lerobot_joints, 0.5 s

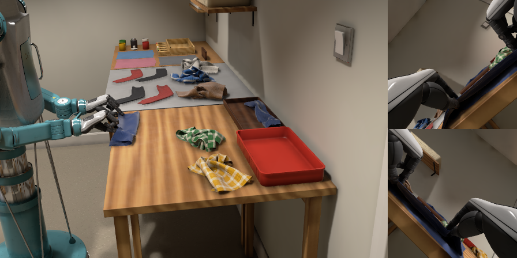R joints -6 17 -45 100 -96 -44 104, 414 -88 31, 78 4 -62, 62 4 79, 0, tips 5 47 123, 19 43 123, 6 46 63. L joints -5 17 -45 99 -95 -45 104, 425 91 33, 79 -4 -61, -61 3 -79, 0, tips 11 -40 125, 17 -52 126, 6 -45 63. Torso joints 342. Base. Camera 414 -1583 603, 17 92 -37, 98 -19 -3
{"right_j1.pos": -6.5, "right_j2.pos": 17.3, "right_j3.pos": -45.2, "right_j4.pos": 100.1, "right_j5.pos": -96.2, "right_j6.pos": -44.2, "right_j7.pos": 103.8, "right_grip.pos": 0, "right_thumb_x.pos": 5.0, "right_thumb_y.pos": 47.3, "right_thumb_z.pos": 122.5, "right_index_x.pos": 18.8, "right_index_y.pos": 42.6, "right_index_z.pos": 122.7, "right_middle_x.pos": 6.4, "right_middle_y.pos": 45.9, "right_middle_z.pos": 63.2, "left_j1.pos": -4.8, "left_j2.pos": 17.1, "left_j3.pos": -45.1, "left_j4.pos": 99.2, "left_j5.pos": -94.9, "left_j6.pos": -44.7, "left_j7.pos": 103.9, "left_grip.pos": 0, "left_thumb_x.pos": 11.3, "left_thumb_y.pos": -40.2, "left_thumb_z.pos": 125.4, "left_index_x.pos": 17.3, "left_index_y.pos": -51.7, "left_index_z.pos": 125.8, "left_middle_x.pos": 6.3, "left_middle_y.pos": -44.6, "left_middle_z.pos": 62.7, "t1.pos": 341.8, "forward.pos": 0.0, "left.pos": 0.0, "turn_left.pos": 0.0}

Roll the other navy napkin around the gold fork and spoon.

{"right_j1.pos": -5.8, "right_j2.pos": 17.0, "right_j3.pos": -44.4, "right_j4.pos": 100.5, "right_j5.pos": -94.7, "right_j6.pos": -43.3, "right_j7.pos": 102.3, "right_grip.pos": 0, "right_thumb_x.pos": 16.2, "right_thumb_y.pos": 60.8, "right_thumb_z.pos": 118.0, "right_index_x.pos": 19.7, "right_index_y.pos": 32.6, "right_index_z.pos": 117.2, "right_middle_x.pos": 6.5, "right_middle_y.pos": 45.3, "right_middle_z.pos": 62.4, "left_j1.pos": -3.1, "left_j2.pos": 16.3, "left_j3.pos": -44.1, "left_j4.pos": 98.7, "left_j5.pos": -92.8, "left_j6.pos": -43.2, "left_j7.pos": 102.1, "left_grip.pos": 0, "left_thumb_x.pos": 16.6, "left_thumb_y.pos": -59.9, "left_thumb_z.pos": 117.9, "left_index_x.pos": 20.0, "left_index_y.pos": -32.3, "left_index_z.pos": 117.6, "left_middle_x.pos": 6.3, "left_middle_y.pos": -44.7, "left_middle_z.pos": 62.6, "t1.pos": 341.8, "forward.pos": 0.3, "left.pos": 0.0, "turn_left.pos": 0.0}
